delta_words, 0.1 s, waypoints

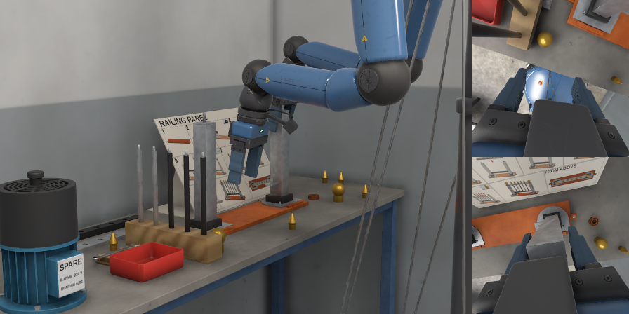R 120 247 1977, -21 97 15, 60 0 80, 56. L 14 301 1536, -16 98 9, 46 0 89, 73. Base. Camera 483, 0 17 99, 100 1 0

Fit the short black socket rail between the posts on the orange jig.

R up 15 tipaway 0 L left 5 up 5 away 5 ccw 4 close 19 B500500500
